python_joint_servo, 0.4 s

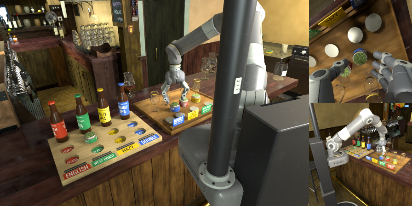R joints 40 50 55 98 -66 69 -61, 630 -13 97, 0 0 -100, 26 96 0, 68, tips 0 -47 176, 30 44 178, 0 45 178, -30 44 178. Torso joints 988. Base. Camera -376 403 622, 85 -25 -46, -29 -95 -4
arm.servo_j([0.700, 0.871, 0.966, 1.710, -1.160, 1.203, -1.070])
arm.gripper.move(0.068)
arm.move_thumb(0.000, -0.047, 0.176)
arm.move_index(0.030, 0.044, 0.178)
arm.move_middle(0.000, 0.045, 0.178)
arm.move_ring(-0.030, 0.044, 0.178)
torso.move(0.988)
base.move(0.000, 0.000, 0.000)

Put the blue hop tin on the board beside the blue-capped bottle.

arm.servo_j([0.680, 0.906, 0.933, 1.714, -1.178, 1.157, -1.036])
arm.move_index(0.030, 0.045, 0.178)
arm.move_middle(0.000, 0.044, 0.178)
arm.move_ring(-0.030, 0.045, 0.178)
base.move(0.000, 0.000, 0.001)
